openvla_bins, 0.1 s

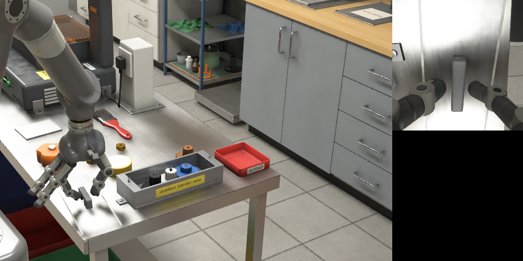R -283 153 1664, -2 90 44, -90 17 -39, 26, tips 0 -26 175, 30 124 158, 0 23 177, -30 124 158. Camera 919, 2 -90 -44

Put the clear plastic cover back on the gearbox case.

128 128 128 128 128 128 41 128 128 128 128 128 128 128 128 128 128 128 128
